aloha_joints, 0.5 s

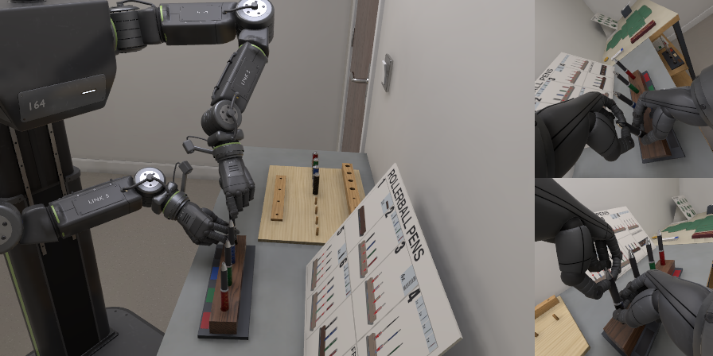R joints 20 7 -69 95 -37 -63 138, 467 122 72, 49 69 -53, 81 -58 0, 7, tips 13 29 105, 20 48 106, 6 50 105, -9 36 47, -18 35 43. L joints 99 44 -131 119 35 -38 69, 469 125 116, 2 6 -100, -81 59 1, 0, tips 15 -32 90, 16 -51 91, 5 -37 53, -8 -36 47, -18 -35 43. Torso joints 800. Base. Camera 977 -480 616, -51 73 -46, 81 58 2
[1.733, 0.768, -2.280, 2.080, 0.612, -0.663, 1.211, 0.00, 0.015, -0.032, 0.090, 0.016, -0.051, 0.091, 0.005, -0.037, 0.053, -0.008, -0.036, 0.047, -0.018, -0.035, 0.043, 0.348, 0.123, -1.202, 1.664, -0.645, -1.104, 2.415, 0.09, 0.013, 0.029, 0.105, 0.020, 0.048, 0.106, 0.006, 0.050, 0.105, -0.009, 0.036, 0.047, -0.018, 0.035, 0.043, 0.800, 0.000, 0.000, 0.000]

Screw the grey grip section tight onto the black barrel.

[1.684, 0.792, -2.213, 2.089, 0.628, -0.714, 1.183, 0.00, 0.015, -0.031, 0.090, 0.017, -0.051, 0.091, 0.005, -0.037, 0.053, -0.008, -0.036, 0.047, -0.018, -0.035, 0.043, 0.347, 0.124, -1.203, 1.667, -0.646, -1.105, 2.415, 0.00, 0.014, 0.047, 0.098, 0.018, 0.037, 0.101, 0.005, 0.042, 0.102, -0.009, 0.035, 0.047, -0.018, 0.035, 0.043, 0.800, 0.000, 0.000, 0.000]
